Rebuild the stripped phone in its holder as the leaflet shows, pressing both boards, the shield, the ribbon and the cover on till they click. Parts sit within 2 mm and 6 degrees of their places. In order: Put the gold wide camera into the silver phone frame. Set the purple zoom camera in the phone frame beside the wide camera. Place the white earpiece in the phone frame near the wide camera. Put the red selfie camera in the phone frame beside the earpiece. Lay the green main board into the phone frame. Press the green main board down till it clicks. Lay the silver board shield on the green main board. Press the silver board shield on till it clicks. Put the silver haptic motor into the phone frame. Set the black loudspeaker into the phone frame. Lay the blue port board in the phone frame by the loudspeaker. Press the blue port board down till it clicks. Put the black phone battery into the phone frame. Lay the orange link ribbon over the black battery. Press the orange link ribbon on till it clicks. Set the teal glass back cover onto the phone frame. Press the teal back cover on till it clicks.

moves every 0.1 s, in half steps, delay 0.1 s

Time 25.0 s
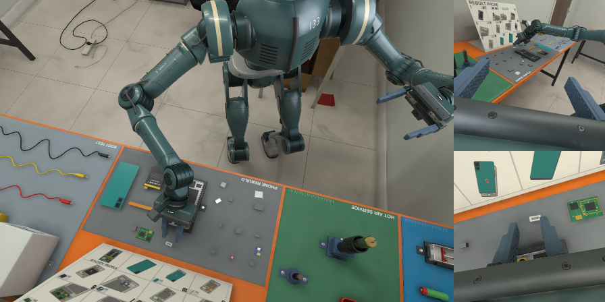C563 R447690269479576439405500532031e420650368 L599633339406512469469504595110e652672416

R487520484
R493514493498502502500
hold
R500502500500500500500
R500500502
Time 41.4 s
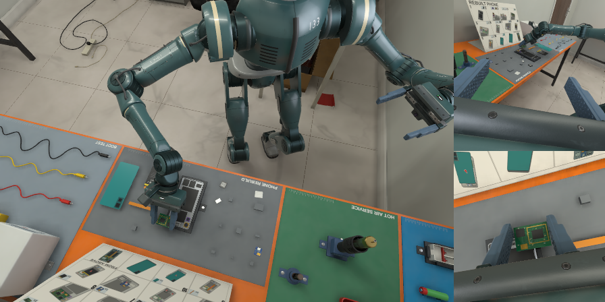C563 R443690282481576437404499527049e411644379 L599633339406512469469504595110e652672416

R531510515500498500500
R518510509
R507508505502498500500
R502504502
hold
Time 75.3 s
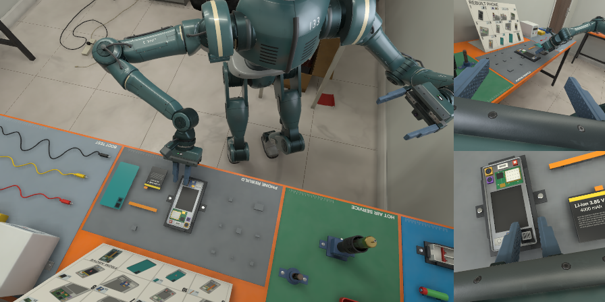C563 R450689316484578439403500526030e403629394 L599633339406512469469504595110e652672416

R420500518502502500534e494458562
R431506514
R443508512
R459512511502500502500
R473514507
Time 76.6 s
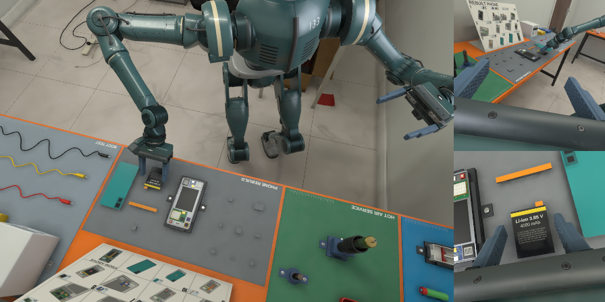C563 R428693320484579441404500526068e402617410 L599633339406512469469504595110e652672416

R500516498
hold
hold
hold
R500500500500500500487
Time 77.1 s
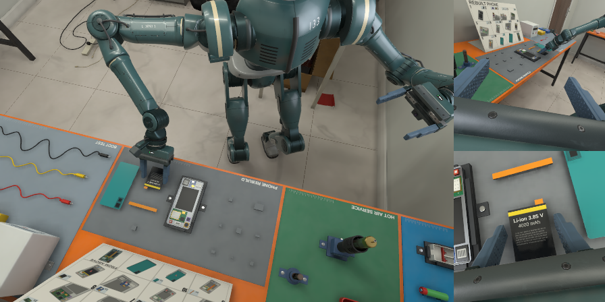C563 R428695319484579441404500526068e402617409 L599633339406512469469504595110e652672416

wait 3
R500500500500500500496
hold
hold
R500492500
R504484499
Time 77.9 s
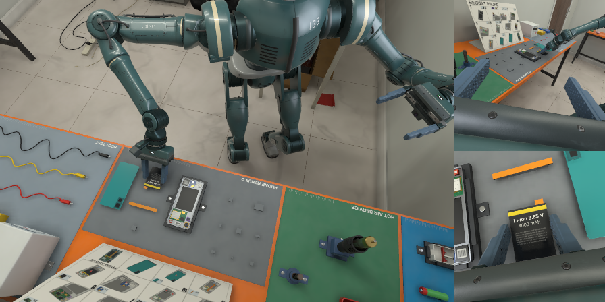C563 R428695319484579441404500526057e402617410 L599633339406512469469504595110e652672416

R518478489
R538478475
R562484459
R576490449
R576496447500498500500
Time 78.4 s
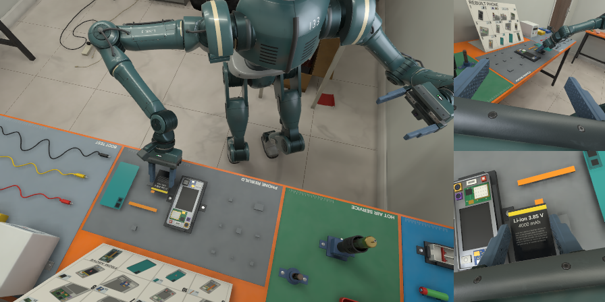C563 R438690313484579441403500526057e402622403 L599633339406512469469504595110e652672416

R571500451
R560504459
R550506469
R533508478
R520510486
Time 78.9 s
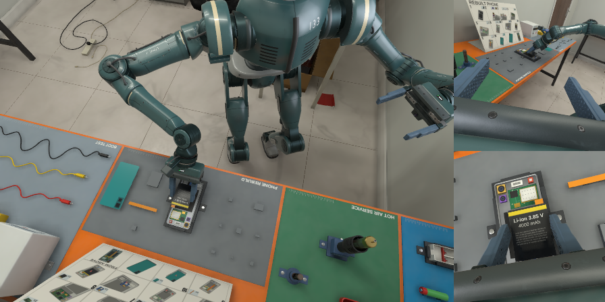C563 R456691302484579441403499526057e408637383 L599633339406512469469504595110e652672416

R509508492500498498500
hold
R500500502500500500500
hold
hold
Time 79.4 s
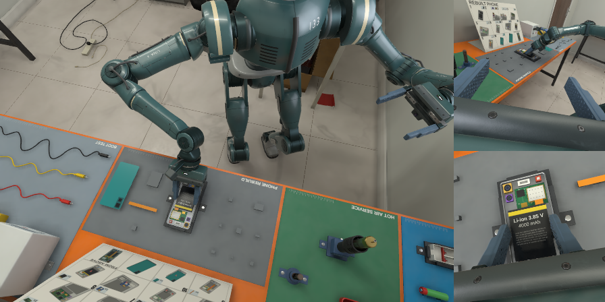C563 R457692301485579440403500525057e408638382 L599633339406512469469504595110e652672416

R500504500
R500508500498500500500
hold
hold
hold
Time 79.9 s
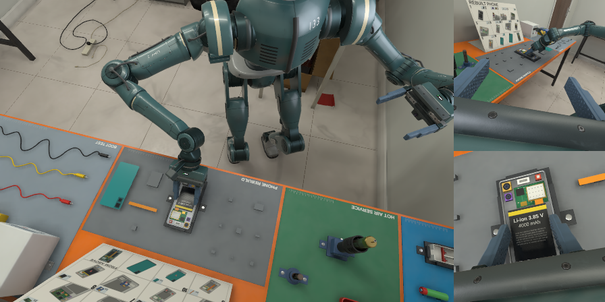C563 R457693301484578440403500525057e409638382 L599633339406512469469504595110e652672416

R500500500500500500510
R500500500500500500505
hold
hold
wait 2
R500494500
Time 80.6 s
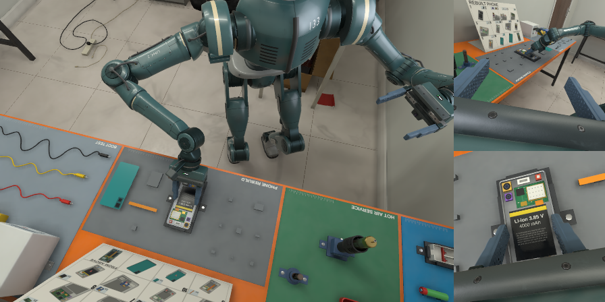C563 R457693301484578440403500525062e409638382 L599633339406512469469504595110e652672416

R498486500500502500460
R492484499500516500460
R486488498500530500463
R479492497500536500500
R473492496500538500500e514506475
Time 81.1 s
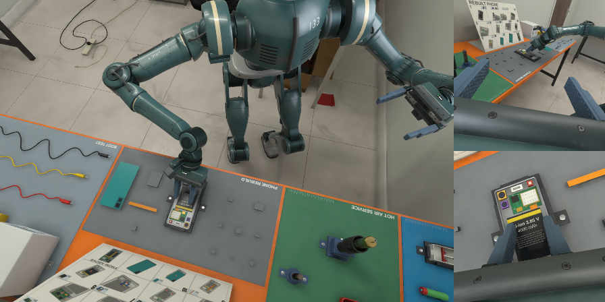C563 R454690300474578444409500542031e410640379 L599633339406512469469504595110e652672416

R469494495500538500500e512502478
R469496495500538502500
R467498497500538502500
R465498496500536500500
R465498496500536500500
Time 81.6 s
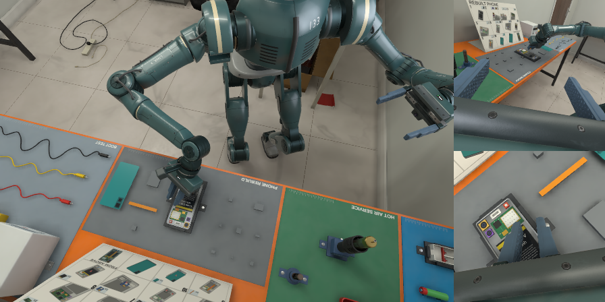C563 R446689299456578455428499569021e413641374 L599633339406512469469504595110e652671416

R465498496500538500500
R467500495498538500500
R467500495498536500500
R465500498500536500500
R465502498500538500500
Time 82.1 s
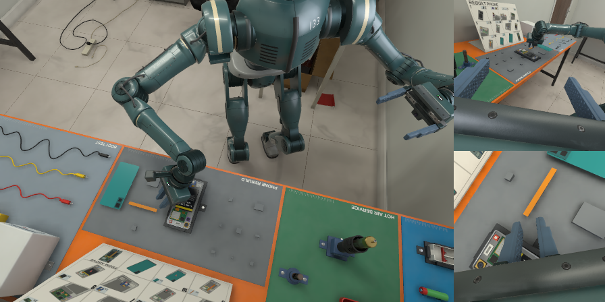C563 R435689298443578475460500592021e417643369 L599633339406512469469504595110e652671416

R467504495500538502500
R467502495500536502500
R469502497500536500500e515496479
R471504497500536500500e516492477
R473508496500536500500e518488475
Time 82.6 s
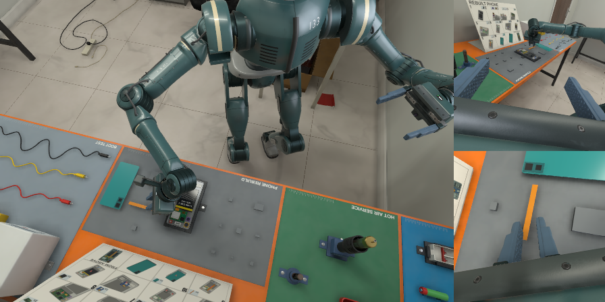C563 R427689297437578495491500600021e421644364 L599633339406512469469504595110e652672416

R473510498500538500500e518488477
R478510500500538500500e522496476
R486512500500534500500
R494510499500520500500
hold
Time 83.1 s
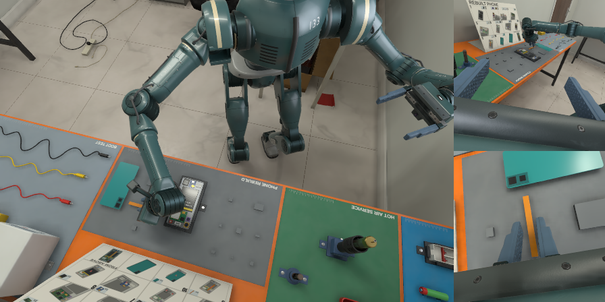C563 R421692296439577516525500597021e428643357 L599633339406512469469504595110e652671416

R500500500
hold
R498500500
R492506501
R485512505
R485516505
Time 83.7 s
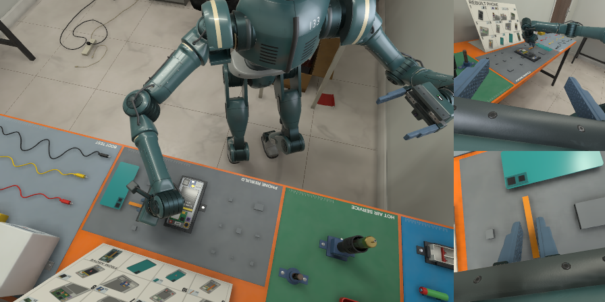C563 R420693296439577516525500597021e427644358 L599633339406512469469504595110e652672416

R490514502
R496508501
hold
hold
R500500500498500500488
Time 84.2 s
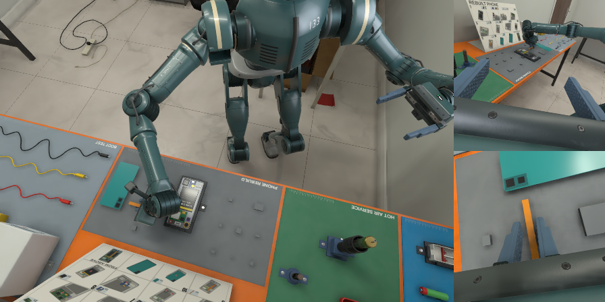C563 R418696297439577516525500597021e427644358 L599633339406512469469504595110e652672416

hold
hold
hold
R502500500500500500497
hold
R500500500
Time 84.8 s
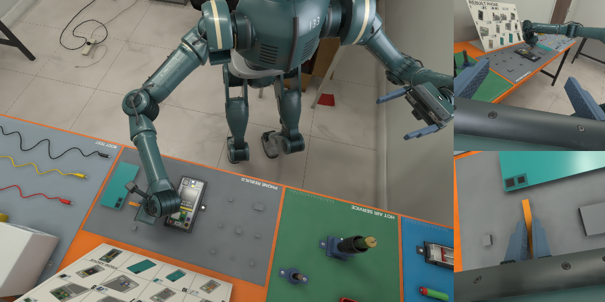C563 R418696297439577516525501597009e426644359 L599633339406512469469504595110e652672416

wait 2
R500492500
R502482500500498500500
R508480499500484500500
R514484500500470500500
R521488503500464500500
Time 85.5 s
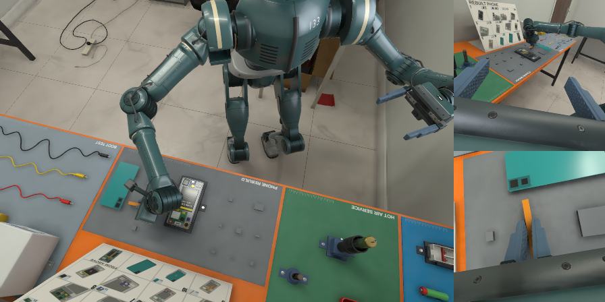C563 R420692297437577508514501599009e424642361 L599633339406512469469504595110e652672416

R527492502500462500500
R531496501502462500500
R533496503502464500500
R535496504500464500500
R535498504500462500500
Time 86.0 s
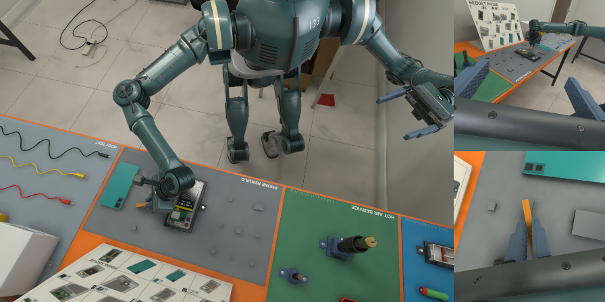C563 R428690298438578488482500598009e420641365 L599633339406512469469504595110e652672416

R537498502500462500500
R537498502500464500500
R537498504500464500500
R537500504500464500500
R537502504500464500500
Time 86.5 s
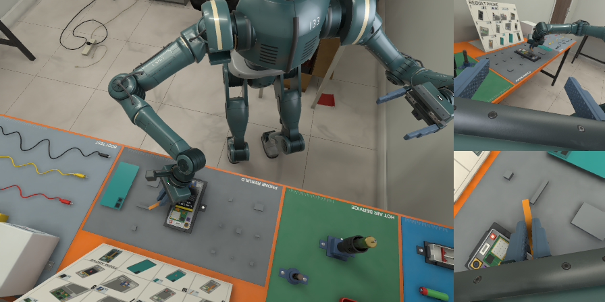C563 R439690299447577465445500584009e415640371 L599633339406512469469504595110e652672416

R539502502500462500500
R539500502500462500500
R537502504500464500500
R537504504500464500500
R535504502500462500500
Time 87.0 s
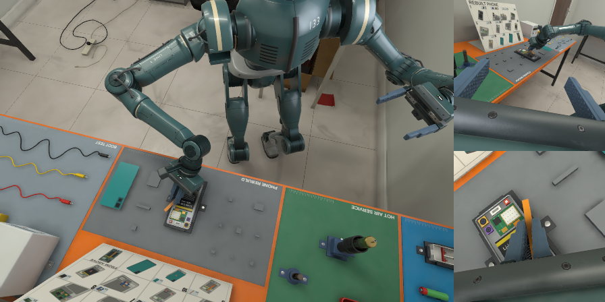C563 R450690300462577449419500559009e412638375 L599633339406512469469504595110e652672416

R533504503500462500500
R531506503500464500500
R527508502500464500500
R518508501500466500500
R511506502500480500500
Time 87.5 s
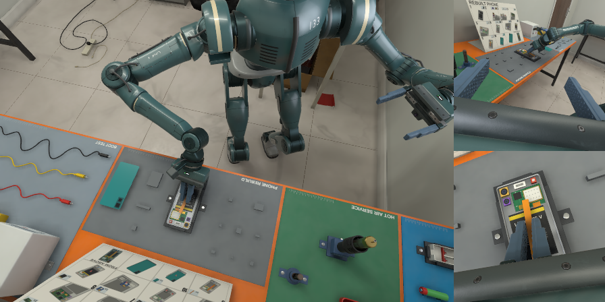C563 R457692301482577439404499528009e409637380 L599633339406512469469504595110e652672416

hold
hold
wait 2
R500504498
R499508496500498498500
hold
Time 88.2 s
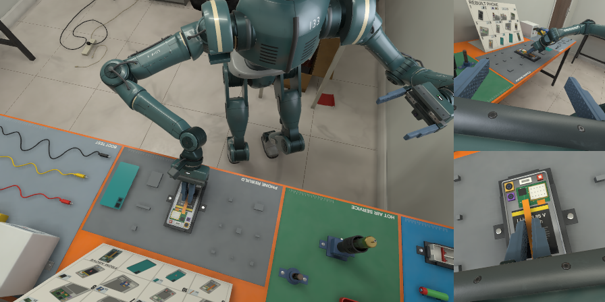C563 R458693301483577439403499526009e409636381 L599633339406512469469504595110e652672416

R500502500500500500500
hold
R500500500
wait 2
R500500500500500500505
hold
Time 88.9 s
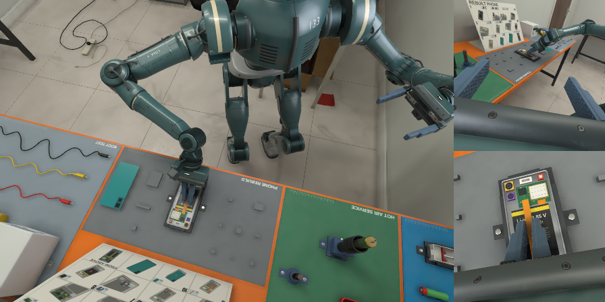C563 R458693300484577439403500525009e409637381 L599633339406512469469504595110e652672416

hold
hold
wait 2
R500496500
R500492500
hold
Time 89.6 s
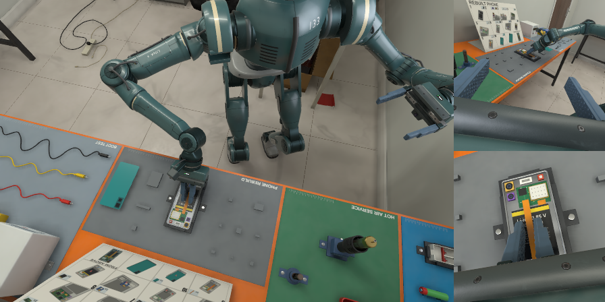C563 R458693300484577439403500525014e409636381 L599633339406512469469504595110e652672416

hold
R500500502502500500486
hold
R500500500
hold
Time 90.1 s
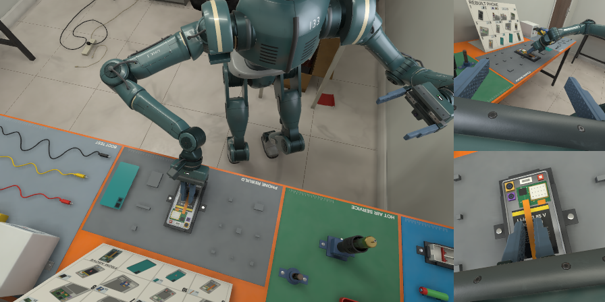C563 R458692301484578439403500525014e409636381 L599633339406512469469504595110e652672416

hold
hold
hold
R500504500
R500506500
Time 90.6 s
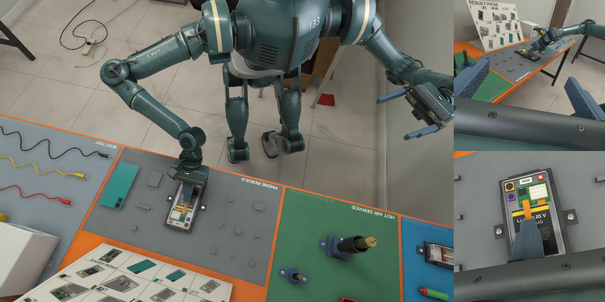C563 R458693301484578439403500525000e409636381 L599633339406512469469504595110e652672416

R500512500
R500518500
R498524500
R498530500
R498532500
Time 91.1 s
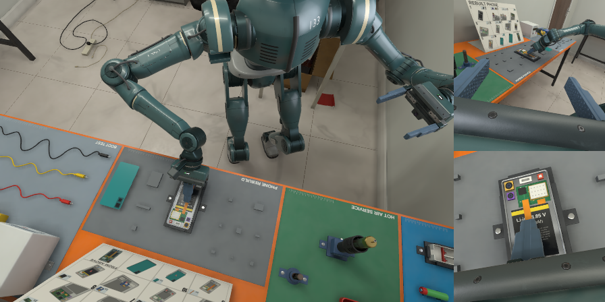C563 R458693301484577438403500525000e409637381 L599633339406512469469504595110e652671416

R498534500
hold
hold
R500512500
R496490501506500499540
R476480504504500499540
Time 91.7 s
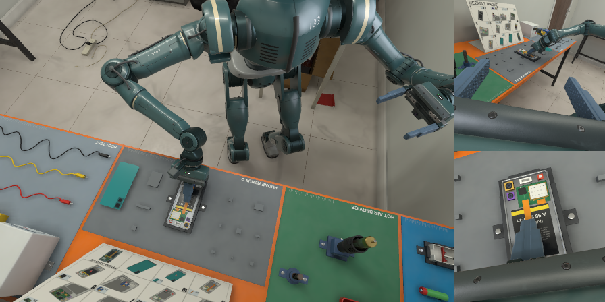C563 R458693301484577439403500525000e409636381 L599633339406512469469504595110e652672416

R451476510500500500540
R423484515500500500540
R404490518500500500540
R396494522500500500540
R396496522500500500540
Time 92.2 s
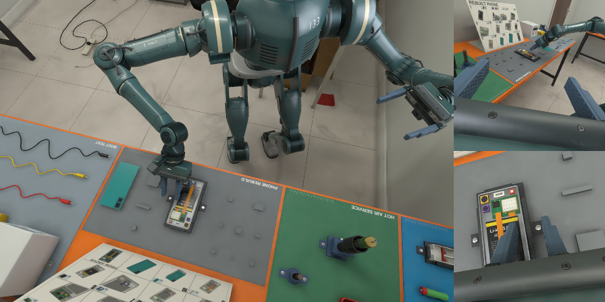C563 R439689304484578439403500525043e403626397 L599633339406512469469504595110e652671416

R396500522500500500539e491470564
R396502522
R400502519
R408506520
R421508515
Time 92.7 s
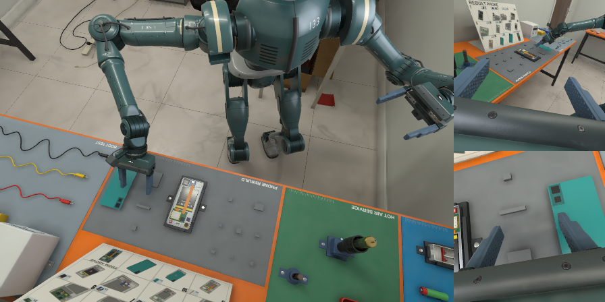C563 R414689309484578439403500525084e401620410 L599633339406512469469504595110e652672416

R435508513
R453510510
R469512507
R484508503
hold
